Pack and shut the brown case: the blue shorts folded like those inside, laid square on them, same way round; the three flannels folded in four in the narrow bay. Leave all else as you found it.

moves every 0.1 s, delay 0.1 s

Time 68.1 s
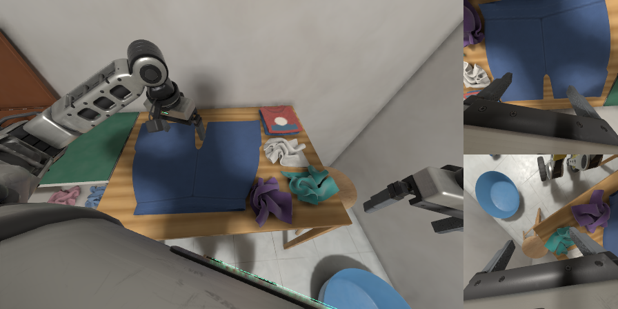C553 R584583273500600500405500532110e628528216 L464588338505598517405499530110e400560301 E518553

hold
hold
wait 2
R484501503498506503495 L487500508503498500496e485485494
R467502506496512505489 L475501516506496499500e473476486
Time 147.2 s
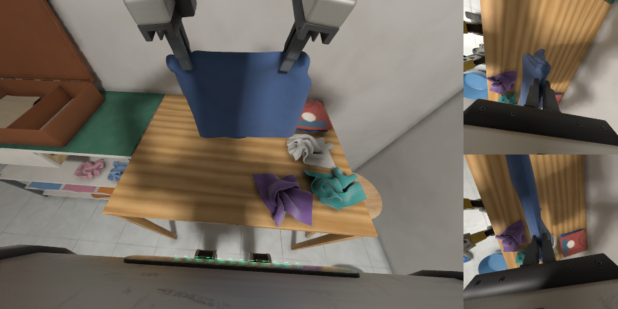C556 R526540333488596525506475597008e597505290 L478540335510596525505475597009e408514303 E503555

L500500500
hold
hold
hold
hold
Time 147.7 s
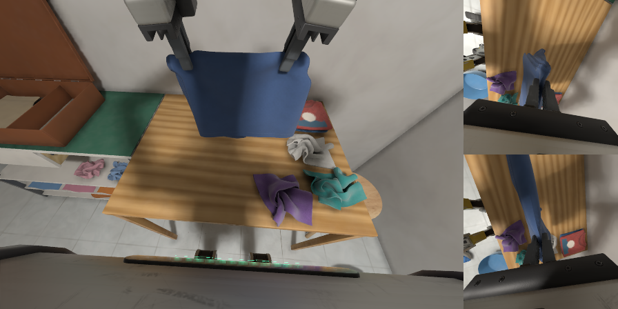C556 R526540333488596525506475597008e597505290 L478540335510596525505475597009e408514303 E503555

B498500502
B492500512
B484500526
R498499498501499500500 L498498498 B475499540
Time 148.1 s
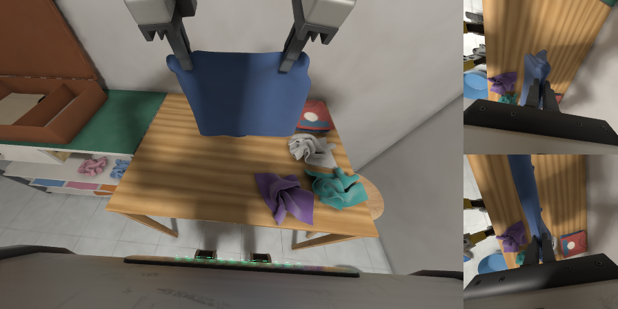C556 R526541332488596525506475597008e597505289 L478541335510596525505475597009e409514304 E503555

B467498552
B461498561
R500498499 B457498567
L499499499 B455497571
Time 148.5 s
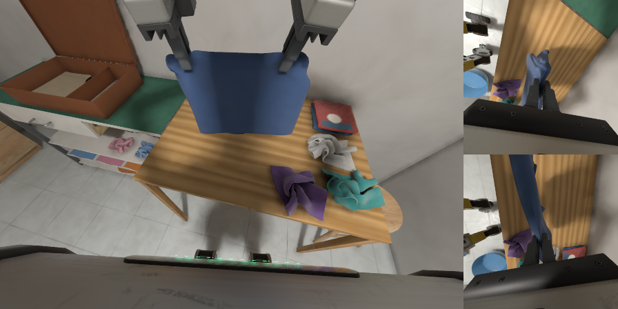C556 R526540333487596526505475597008e599505290 L478540335510596525505475597009e410514307 E503555

B455497571
B457497568
B461497562
B467498553
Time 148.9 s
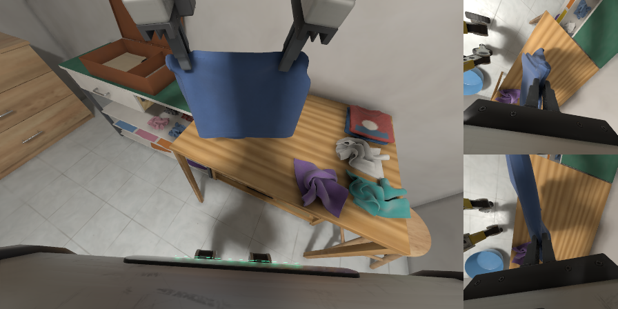C556 R526540333487596526505475597007e599505290 L478540335510596525505474597009e410514307 E503555

B474499542
L501500501 B482500529
B491500514
R502501501 L502500501 B498500506
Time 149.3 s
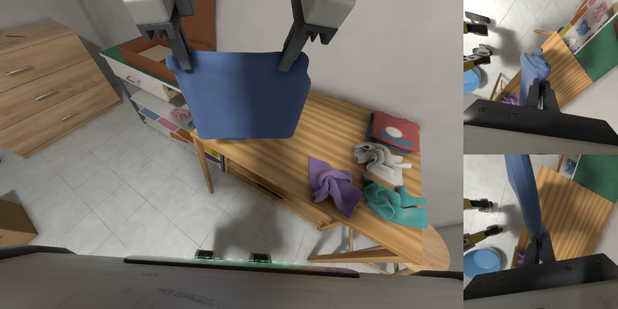C556 R526540333488596526505474597007e597505290 L478540335510596525505474597009e409514304 E503555

B501500509
R501500500 L500500501 B501500518
R499499499 B500500529
B500500538
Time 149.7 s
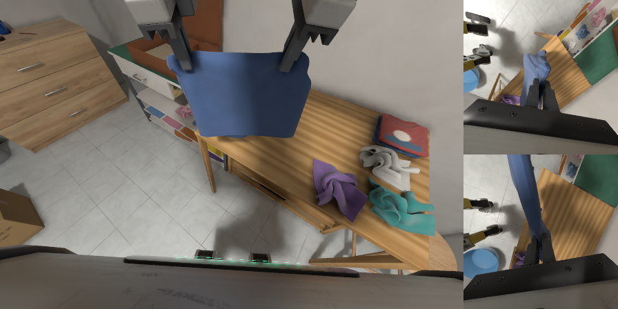C556 R526540332487596526505475597007e598505289 L478540335510596525505475597009e409514304 E503555

R499499500 B499500546
L499500500 B499500554
B500500561
B500500566
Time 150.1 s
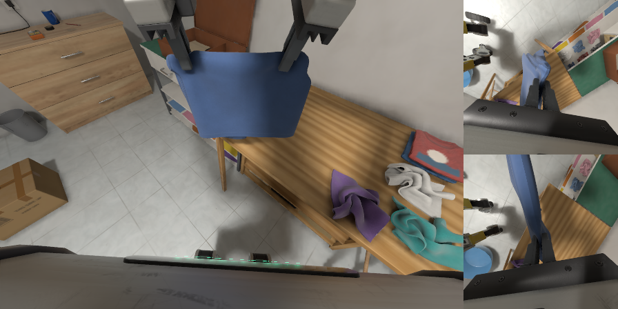C556 R526540333487596526505475597007e599505288 L478540335510596525505474597009e410514305 E503555

B500500570
R500500500 L499499499 B500500574
B500500577
B500500579
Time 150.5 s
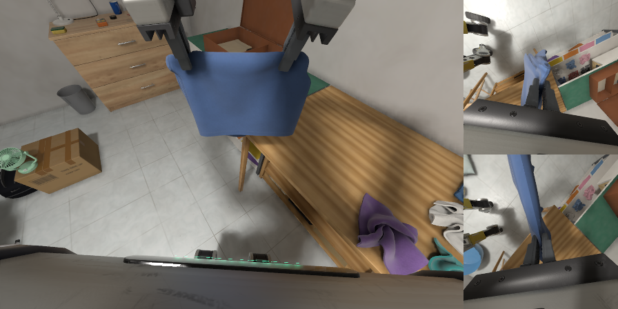C556 R526540333487596526505475597007e599505287 L478540335510596525505475597009e410514305 E503555

B500500579
B500500578
B500500575
B500500572
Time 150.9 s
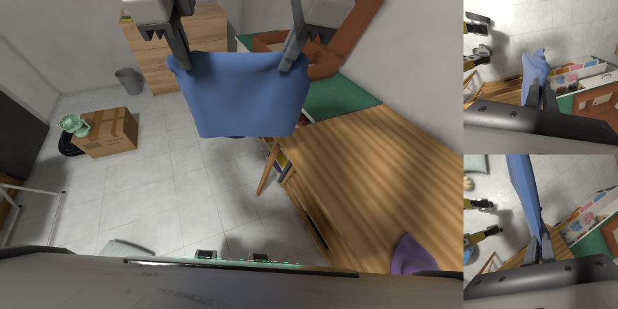C556 R526540333487596526505475597007e599505287 L478540335510596525505474597009e410514305 E503555

B500500568
B500500562
B500500556
L501500500 B500500549
